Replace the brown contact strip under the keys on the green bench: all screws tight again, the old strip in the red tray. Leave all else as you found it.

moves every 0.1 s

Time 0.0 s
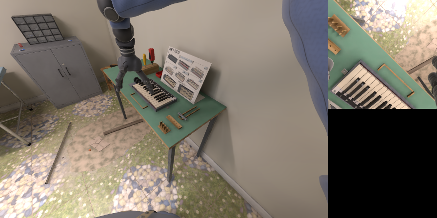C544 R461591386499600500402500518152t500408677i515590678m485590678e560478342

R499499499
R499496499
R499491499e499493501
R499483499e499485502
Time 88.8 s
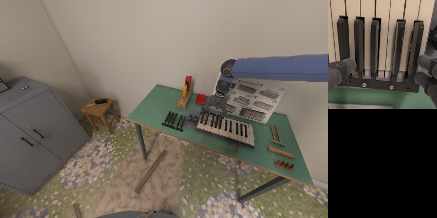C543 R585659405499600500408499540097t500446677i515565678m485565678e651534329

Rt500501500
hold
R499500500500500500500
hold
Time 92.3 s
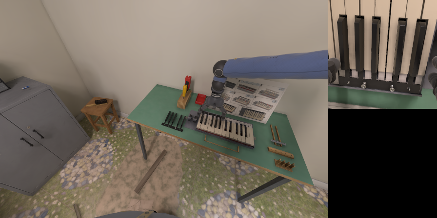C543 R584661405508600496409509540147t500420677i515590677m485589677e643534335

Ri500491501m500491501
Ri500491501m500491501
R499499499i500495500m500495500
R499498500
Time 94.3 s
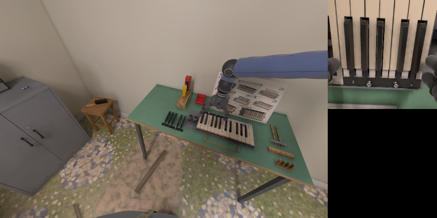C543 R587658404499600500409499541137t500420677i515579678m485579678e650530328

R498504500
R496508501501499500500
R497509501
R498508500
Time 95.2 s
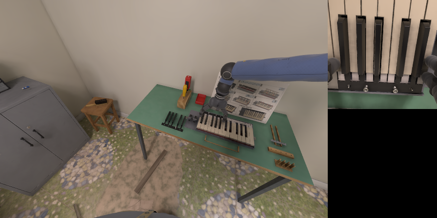C543 R586663404499600501408499540137t500419677i515579678m485579678e650532329

Rt500503500i500495500m500495500
hold
Rt500503500i500496500m500495500
Rt500504500i500495500m500501500
Rt500504500m500501500
Rt500502501i500499501m500497501
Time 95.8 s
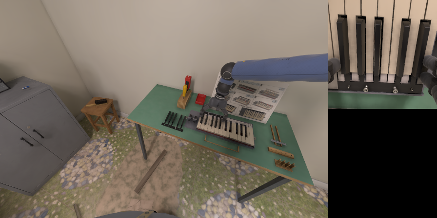C543 R586663404499600501408499540130t500422677i515574678m485575678e650533329

Rt500507502i500495501m500493501
Rt500512503i500490502m500489502
Rt500514502i500489501m500489501
Rt500515502i500488501m500488501
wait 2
R499499500
R499496500
R499495500
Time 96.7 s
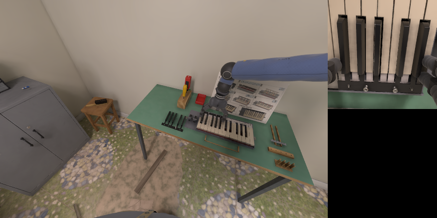C543 R586662404499600501408499540127t500423677i515573678m485573678e650532329

R499495500
R499496500
R499497499
R499497499
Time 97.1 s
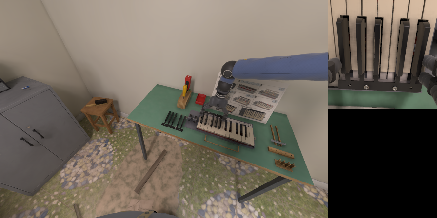C543 R586660404499600501408499540127t500423677i515573678m485573678e650532328

hold
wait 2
Rt500520502i500484502m500484502
Rt500522502i500483502m500483502
R499498500501500499500t500524502i500481502m500481502
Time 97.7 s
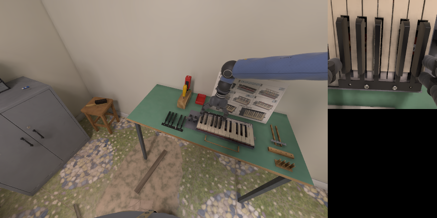C543 R586660404499600501408499540127t500424677i515573678m485573678e650531328

hold
R498499499501500500500
R499499499502500500500
R499498500
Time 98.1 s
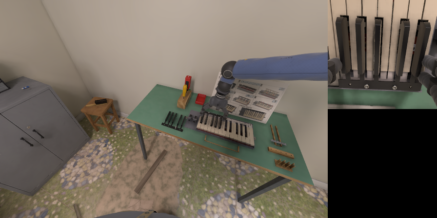C543 R586660404500600502408499540126t500424677i515572678m485572678e650531328

Re505497495
R499498500501500499500
R498498499502500499500
hold
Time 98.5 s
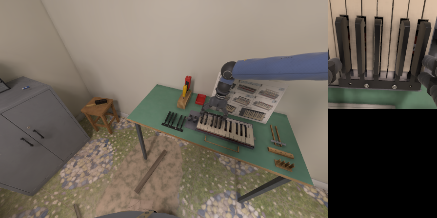C543 R586660404501600504409499540126t500423677i515572678m485572678e650531328

hold
hold
R499500500502500500500
R500501499
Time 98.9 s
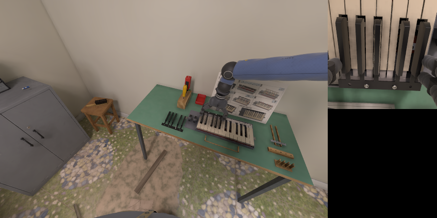C543 R586660404501600506409498540126t500423677i515572678m485572678e651531328

R500502499502500501500
R500502500502500501500
R499502499502500501500
R498501499502500501500
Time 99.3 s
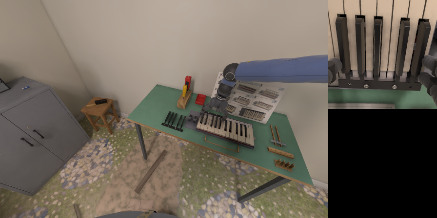C543 R586661404499600508409496540126t500423677i515572678m485572678e653532326

R499502499503500501500
hold
hold
R499500500501500501500
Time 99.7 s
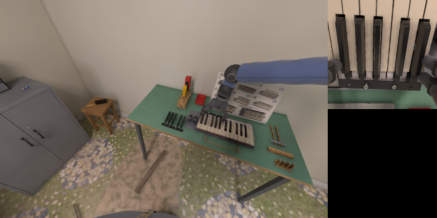C543 R586662404498599511409494540126t500423677i515572678m485572678e655532324

hold
R500499499
R500499500501500501500
hold
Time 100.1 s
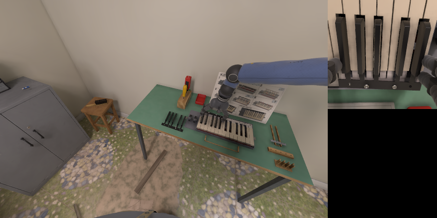C543 R586661404497599512409492540126t500423677i515572678m485572678e656533323

R499499499500500501500
R499500500500500501500
R500500500
R500499500501500501500
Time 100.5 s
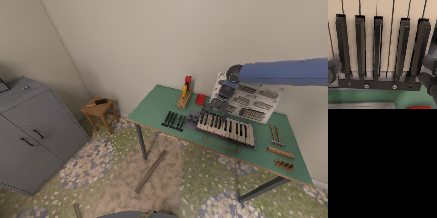C543 R586661404496599512409492540126t500423677i515572678m485572678e657533322

hold
R499499499501500501500
hold
R500499500500500501500
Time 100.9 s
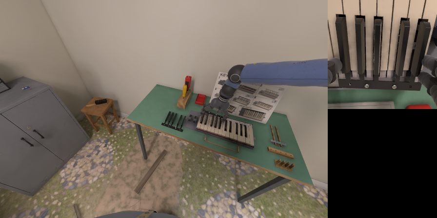C543 R586661404495599513409490540126t500423677i515572678m485572678e658533321

hold
R499500500
hold
hold
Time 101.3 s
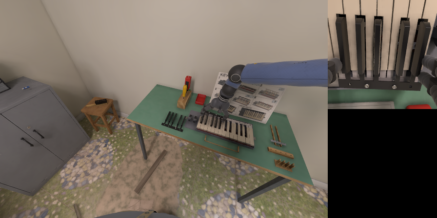C543 R587661404494599513409490540126t500424677i515572678m485572678e658533321

hold
hold
R499499500501500501500
hold
R500499500
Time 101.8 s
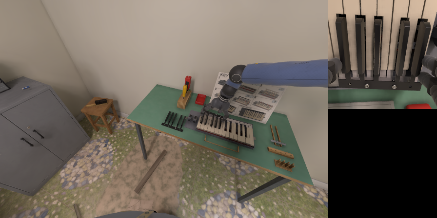C543 R587661404494599513409489540126t500424677i515572678m485572678e659534320

R500499500500500501500
R499499500500501502500
R499499500501501502500
R500499499
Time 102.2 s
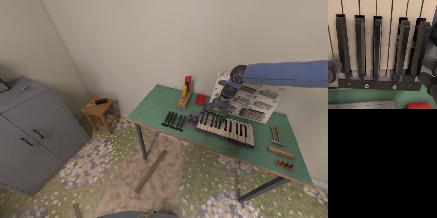C543 R587660404492599514410487541126t500423677i515572678m485572678e660534319

R500499499
R500499500500500501500
R500499500501500502500
hold
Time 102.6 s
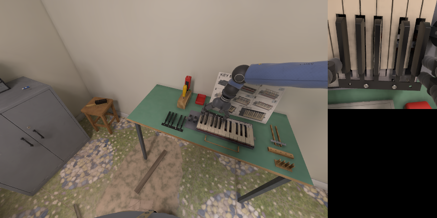C543 R587660404490598515410485540126t500424677i515572678m485572678e662534317

R499499499
R499499500500500501500
R500498500
R500498500501500501500
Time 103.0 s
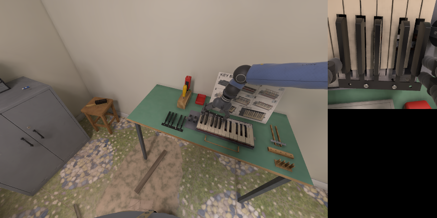C543 R587659404489598515410484540126t500424677i515572678m485572678e662535316

R499499500501500501500
hold
hold
R499498500499500498500
